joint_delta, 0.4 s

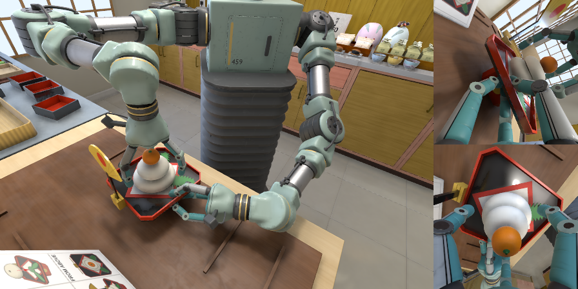R joints 96 58 -98 118 123 -103 -43, 429 -287 132, 1 1 -100, -71 71 0, 120, tips 0 -68 147, 59 34 146, -59 34 147. L joints 57 -3 -74 45 -56 70 -119, 483 -237 75, -30 -94 -13, -4 -12 99, 0, tips 0 11 145, 5 -5 145, -5 -4 146. Torso joints 347. Base. Camera 816 -183 515, -77 10 -63, 8 100 5

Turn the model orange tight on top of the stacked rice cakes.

R476500492499463526489501t500499500i501500500m500500500 L499498500493500504494538t500472481i468520467m534522465 T503
